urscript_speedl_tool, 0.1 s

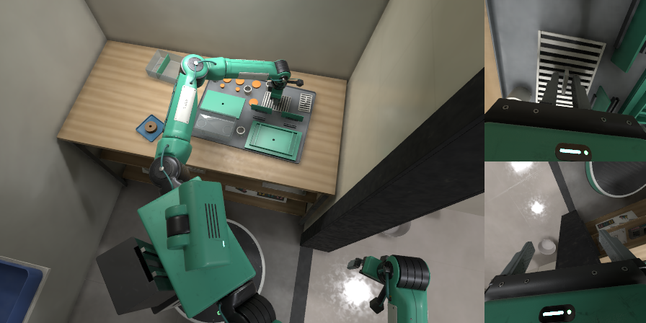R 363 922 25, 0 100 0, -90 0 44, 110. L 150 1187 820, 1 100 0, -28 0 -96, 22. Base. Camera 2014, -1 92 39, 100 1 0

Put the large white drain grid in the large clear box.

speedl(in_tool([0.000, 0.000, 0.000, 0.00, 0.00, 0.00]), a=5) # right
rq_move(0) # right
speedl(in_tool([-0.006, 0.000, 0.001, 0.00, 0.00, 0.00]), a=5) # left
rq_move(255) # left
set_base([0.000, 0.000, 0.00])
